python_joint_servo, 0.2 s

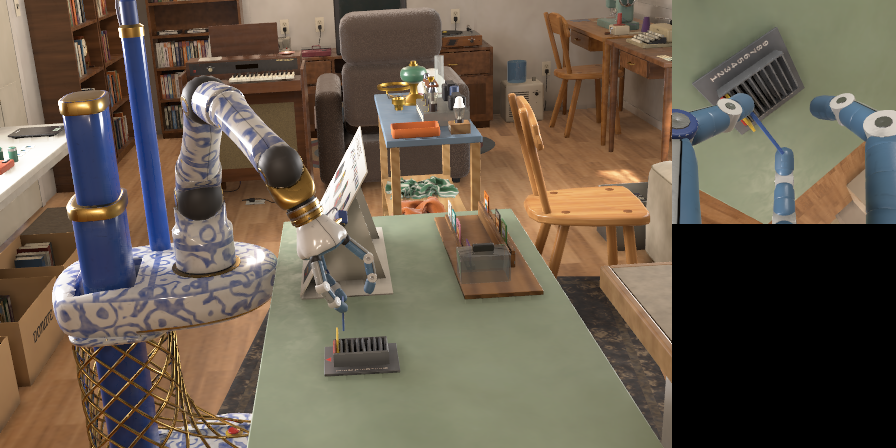R joints 78 35 13 75 13 52 -12, 342 -553 123, 40 -19 -90, 38 -86 35, 54, tips 0 -36 147, 28 16 146, -31 19 147. Torso joints 402. Base. Camera 212 -1922 721, 8 94 -32, 99 -10 -6
arm.servo_j([1.363, 0.604, 0.219, 1.310, 0.233, 0.912, -0.211])
arm.gripper.move(0.054)
arm.move_thumb(0.000, -0.036, 0.147)
arm.move_index(0.028, 0.016, 0.146)
arm.move_middle(-0.031, 0.019, 0.147)
torso.move(0.402)
base.move(0.000, 0.000, 0.000)

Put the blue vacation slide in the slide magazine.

arm.servo_j([1.364, 0.610, 0.217, 1.304, 0.232, 0.911, -0.212])
arm.gripper.move(0.050)
arm.move_thumb(0.000, -0.034, 0.147)
arm.move_middle(-0.029, 0.016, 0.146)
